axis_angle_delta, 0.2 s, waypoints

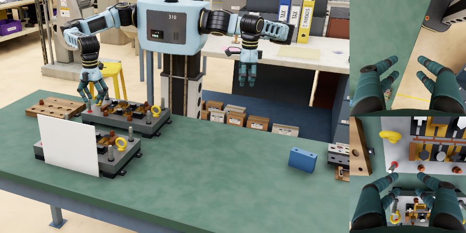R 512 -149 128, 1 2 -100, -6 100 2, 36, tips 19 -26 131, 19 26 131, -19 24 131, -19 -24 131. L 308 423 218, 0 0 -100, -95 -30 0, 38, tips 19 27 131, 19 -27 131, -19 -27 131, -19 28 131. Base. Camera 1655 651 717, -84 -33 -44, -37 93 1

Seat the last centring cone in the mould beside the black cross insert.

right position: -0.8 -8.6 1.1; rotation: -0.06 0.07 1.00 6.8; gripper: 3.5; thumb: 0.0 0.0 0.0; index: 0.0 0.0 0.0; middle: 0.0 0.0 0.0; ring: 0.0 -0.1 0.0
left position: 0.0 -0.1 0.1; rotation: 0.99 -0.13 -0.01 0.1; gripper: 3.9; index: 0.0 0.0 -0.1; middle: 0.0 0.0 0.0; ring: 0.0 0.0 0.0
base: 0.0 0.0 0.0
